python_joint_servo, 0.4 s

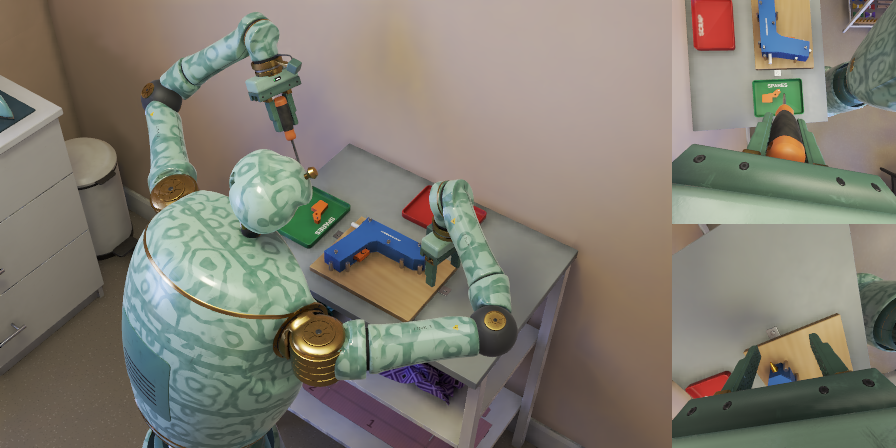R joints 109 37 -77 105 -132 129 107, 531 -154 92, 0 0 -100, -100 -9 0, 68. L joints 124 69 -65 106 -102 134 92, 446 294 256, 0 -43 -90, -100 0 0, 31. Torso joints 149. Base. Camera -444 -1042 1514, 44 56 -70, 79 -61 0
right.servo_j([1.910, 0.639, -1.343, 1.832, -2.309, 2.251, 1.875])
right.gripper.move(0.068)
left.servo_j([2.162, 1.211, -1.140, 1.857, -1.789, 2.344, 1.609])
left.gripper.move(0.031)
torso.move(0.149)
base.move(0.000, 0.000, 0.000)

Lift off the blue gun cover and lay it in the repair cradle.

right.servo_j([1.912, 0.635, -1.347, 1.825, -2.306, 2.255, 1.871])
left.servo_j([2.162, 1.211, -1.140, 1.858, -1.788, 2.344, 1.610])
left.gripper.move(0.000)
base.move(-0.006, 0.038, 0.092)
